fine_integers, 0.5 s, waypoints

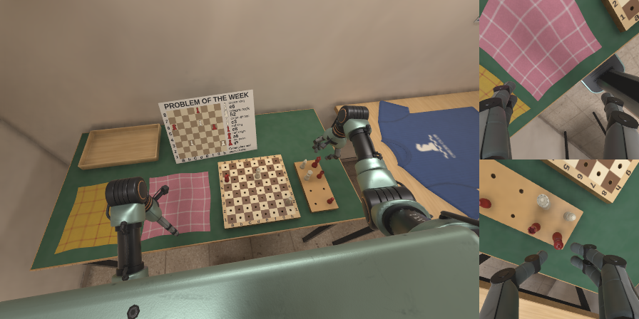R 542 -443 136, 6 3 -100, 86 50 7, 34, tips 0 -26 146, 12 25 146, -12 25 147. L 346 231 158, 0 0 -100, -72 -70 0, 126, tips 0 75 145, 12 -74 147, -12 -74 147. Base. Head -9 57. Camera 124 -12 829, 53 -8 -84, -15 -99 0
54209,-44323,13568,15522,26862,913,3425,0,-2623,14578,1152,2503,14643,-1151,2522,14704,34636,23129,15783,-28940,12219,63,12610,0,7514,14545,1152,-7408,14653,-1152,-7408,14653,0,0,0,-1487,9987

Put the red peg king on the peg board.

53972,-44500,8070,15534,26868,921,3396,0,-2656,14570,1152,2490,14647,-1152,2538,14701,34565,23139,15799,-28940,12220,60,12610,0,7516,14543,1152,-7410,14652,-1151,-7410,14652,-12,2,0,-1492,9989
